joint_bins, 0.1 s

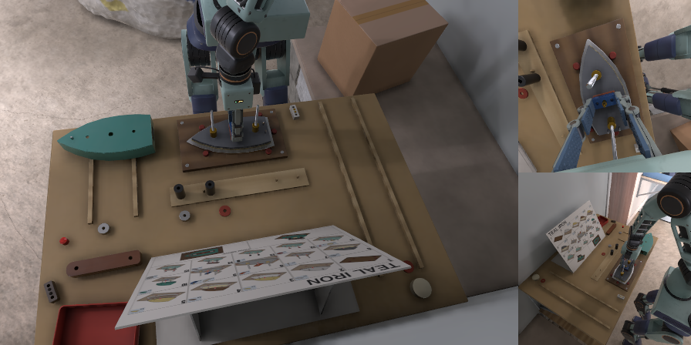R joints -33 30 -50 141 53 29 27, 323 -67 63, 1 1 -100, -100 1 -1, 43. Torso joints 383. Base. Camera 795 -154 747, -43 16 -89, 20 98 7

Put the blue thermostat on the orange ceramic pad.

128 128 128 128 128 128 128 100 128 128 128 128
